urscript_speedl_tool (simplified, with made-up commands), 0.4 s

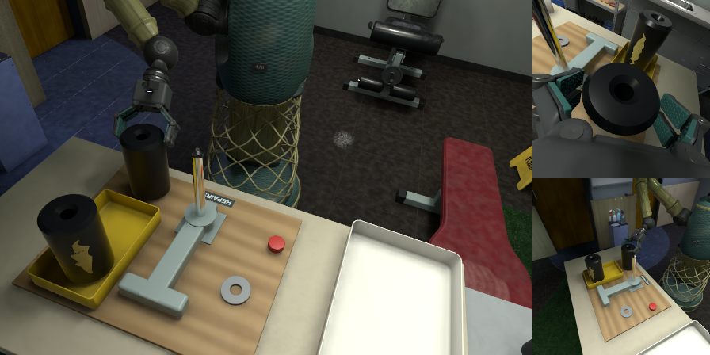R -244 599 690, -8 58 -81, -99 1 11, 112. Camera 778, 7 71 70, 100 -9 0

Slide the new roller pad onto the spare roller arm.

speedl(in_tool([-0.011, 0.000, 0.036, 0.00, 0.00, 0.00]), a=5)
rq_move(1)
